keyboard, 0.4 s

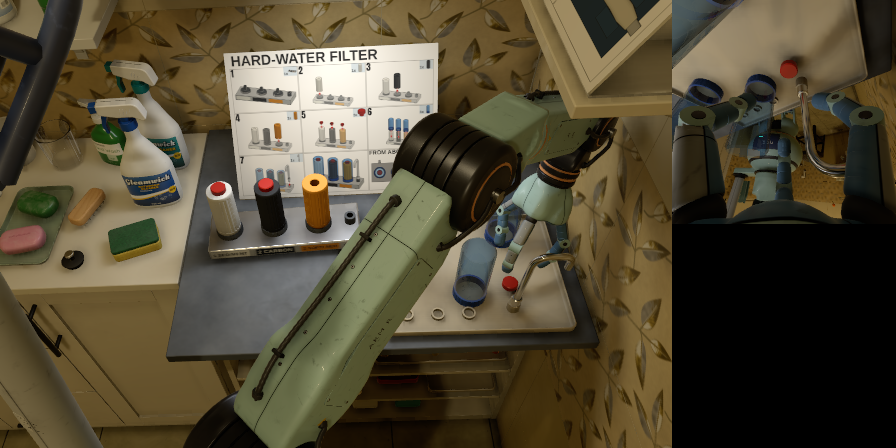R 273 800 587, -26 92 -28, 43 -15 -89, 71, tips 0 -44 146, 38 22 146, -37 22 146. Base. Camera 910, -3 77 64, 100 4 0

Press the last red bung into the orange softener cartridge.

> d2 f28 s4 k2 e6 l1 x1
